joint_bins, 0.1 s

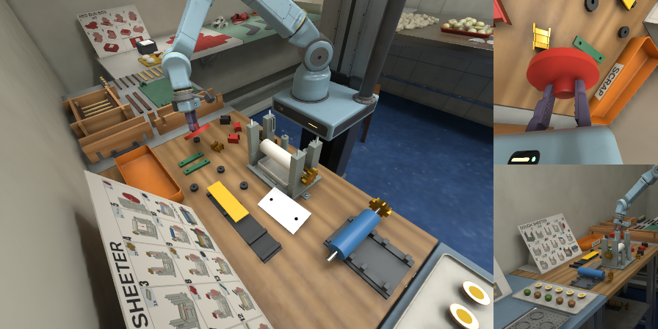R joints 36 44 31 102 -7 40 18, 594 -59 113, 16 37 -92, 67 65 37, 31. Torso joints 540. Base. Camera 816 563 539, -41 -59 -70, -78 62 -6

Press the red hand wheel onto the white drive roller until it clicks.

146 135 145 140 146 128 120 1 128 128 128 128
